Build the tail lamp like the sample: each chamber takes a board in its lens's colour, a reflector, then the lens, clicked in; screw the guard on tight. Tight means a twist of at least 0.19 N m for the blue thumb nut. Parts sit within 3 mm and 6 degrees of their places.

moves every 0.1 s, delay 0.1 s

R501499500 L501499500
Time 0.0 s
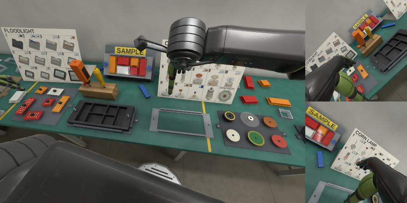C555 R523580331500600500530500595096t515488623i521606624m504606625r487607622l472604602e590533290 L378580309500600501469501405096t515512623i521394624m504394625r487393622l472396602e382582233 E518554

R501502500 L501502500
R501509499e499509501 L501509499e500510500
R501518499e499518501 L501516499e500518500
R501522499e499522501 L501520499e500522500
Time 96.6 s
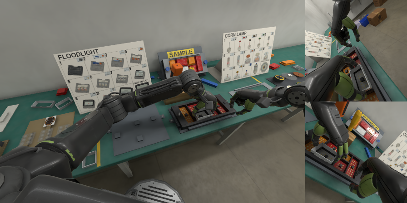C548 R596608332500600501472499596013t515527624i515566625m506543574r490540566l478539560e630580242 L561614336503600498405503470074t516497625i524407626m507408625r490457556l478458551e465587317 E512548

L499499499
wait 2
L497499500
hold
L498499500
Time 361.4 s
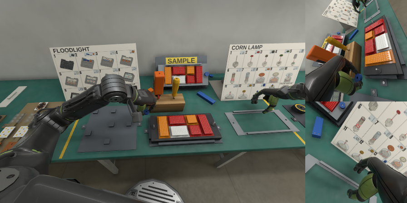C548 R639619346501599489493511599055t515512624i524581625m506581625r490540566l479539560e629568253 L494606330492599512417500445009t516469624i516436625m506455563r490457556l478459551e411593304 E512548

hold
R499501499t500512500i500488500m500488500
R498504499
R497506500t500511500i500488500m500488500
R497507500t500503500i500495500
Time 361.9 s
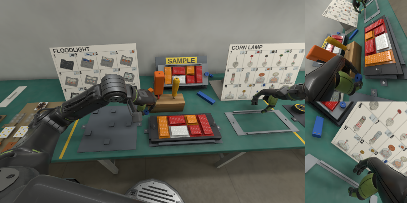C548 R639620346501599489493511599037t515520625i524572625m506572626r490540566l479539560e629568253 L494606330492599512417500445009t516469624i516436625m506455563r490457556l478459551e411593304 E512548

R497507499t500503500i500497500
R497507499500499500500t500500499i500499500
R497506500t501506499i500496500m500496499r500500499l500500499
R497505500t500502500i500499500m500499500r499500500e500498502
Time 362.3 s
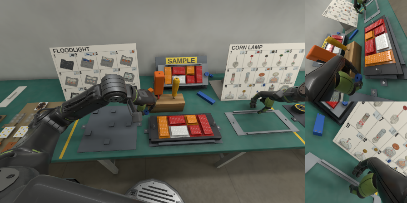C548 R638624346501599489493511599027t515525624i524567625m506567626r490540566l479539560e629570253 L494606330492599512417500445009t516469624i516436625m506455563r490457556l478459551e411593304 E512548

R497506500t500506499i500497499m500497499r500500499
R497507499t500500501i500502500m500502500r500500501
hold
R498501499
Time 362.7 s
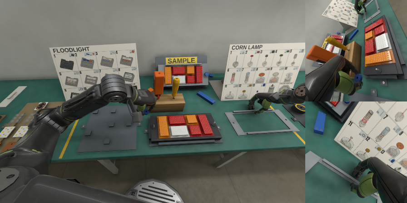C548 R637627346501599489492511599020t515529624i524564625m506564625r490540566l478539559e629570254 L494606330492599512417500445009t516469624i516436625m506455563r490457556l478459551e411593304 E512548

Rt500499500
hold
Rt500506499i500497500m500496500 L498500500t502480493i502520493
R499500500t500506500 L490500499t502479493
R499500500i500496500m500496500 L481499498i503521492
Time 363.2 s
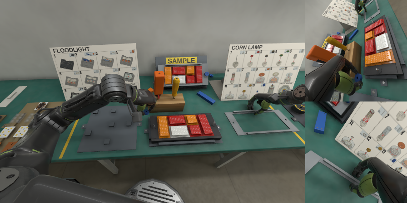C548 R637627346501599489492511599021t515529624i523564625m506566625r490540567l478539559e629570254 L494606330492599512416500445009t516469624i516436625m506455563r490457556l478459551e411593304 E512548

R499500499500500500500t500504500i500496500m500495500 L470499497
R499500499t500504500i500496500 L464499497
Rt500504500i500496500m500495500 L467499497
Rt500505500i500496500m500495500 L475499497
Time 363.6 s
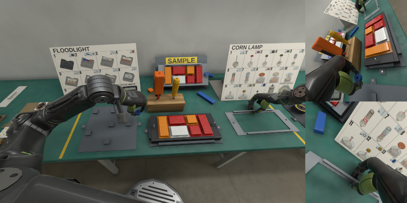C548 R637628346501599490492510599010t515535624i523560625m506559625r490540567l478539559e629570254 L483606329492599512416500445009t516469624i516436625m506455563r490457556l478459551e399589297 E512548

Rt500505500i500496500m500495500 L486500499
Ri500496500m500500499 L495500500499500500500
Rt500506498i500499499m500498498r500500499
Rt501514495i499495498m499494497r500500497l500500499
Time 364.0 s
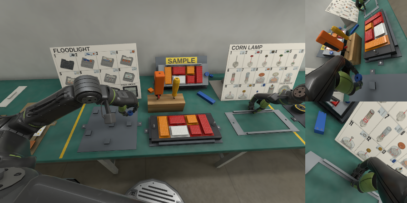C548 R637627347501599490492510599005t515536625i524556626m506556626r490540567l478539559e629570254 L476606329492599512416500445009t516469624i516436625m506455563r490457556l478459551e392586292 E512548

R500498499t502522491i498492496m499490496l501500497
R500496499t503524490i498490496m499489495r500500497 L500499499
R500493499498500500500r500500497l501501498
R499490499496500500500i498490496r500500497l500500498
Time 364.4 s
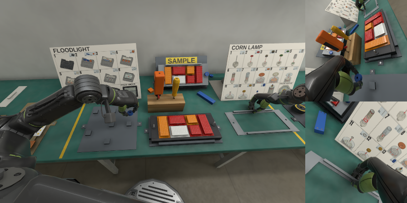C548 R637627346501599489492511599002t515539624i523556625m506556625r490540563l479540557e629570254 L476606329492599511416500445009t516469624i516436625m506455563r490457556l478459551e392586292 E512548

R499488497494500499500r500500497l500500498
R499485496494500499500r500500497l500500498
R499479496494500500500
R498472496494500500500t502523490m500490496r500501497l500501498
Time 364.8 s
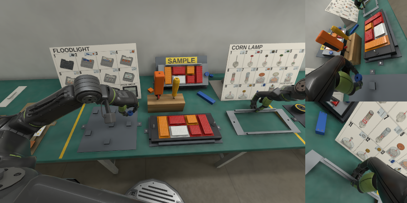C548 R637623345502598482492518598002t515538625i523556625m506555625r490540560l479540554e628568256 L476606329492599511416500445009t516469624i516436625m506455563r490457556l478459551e392586291 E512548

R494466497
R486465497 L499499499
R470473496499500500500r500501499l500501498
R455483496
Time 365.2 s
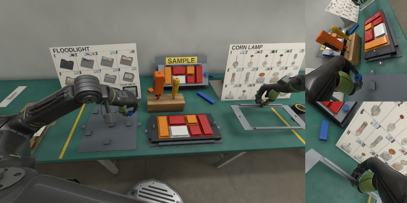C548 R635611344501597477493523597002t515538625i523555625m507555625r490541557l478541552e628563257 L476606329492599511416500445009t516469624i516436625m506455563r490457556l478459551e392586291 E512548

R447492495
R446497495t502524490r499502499e500498500
R445499495499501500500
R446498495
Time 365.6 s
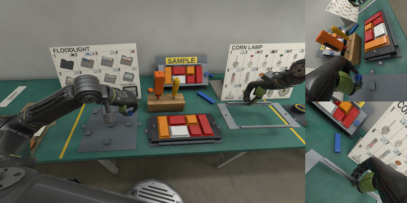C548 R613606342502597477493523597002t515538625i523555625m507555625r490542556l478542551e629562256 L476606329492599511416500445009t516469624i516436625m506455563r490457556l478459551e392586292 E512548

R445499495
R445499495
R446499495499500500500
R447499495
